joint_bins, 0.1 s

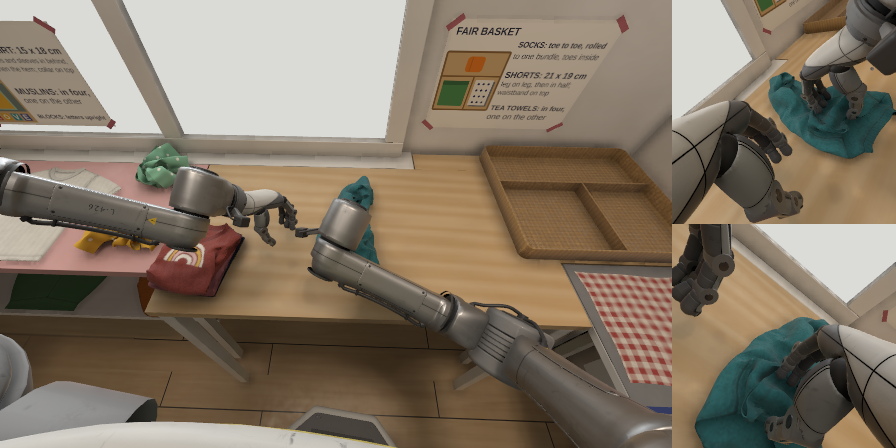R joints 35 9 -61 101 0 -94 67, 563 61 882, 0 -3 -100, 100 6 0, 45, tips 14 20 134, 25 82 135, 6 81 135, -12 81 131. L joints 62 74 -100 126 20 -29 83, 527 205 928, -9 -19 -98, -90 44 0, 43, tips 14 -21 134, 25 -81 135, 6 -81 135, -12 -81 131. Torso joints 804. Base. Head 9 52. Camera 130 14 1496, 61 9 -79, 15 -99 0

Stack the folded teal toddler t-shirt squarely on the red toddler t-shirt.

128 128 128 129 128 127 128 109 128 128 128 128 128 128 128 128 128 128 128 128 128 128 128 128 128 128 128 106 128 128 128 128 128 128 128 128 128 128 128 128 128 128 128 128 128 128
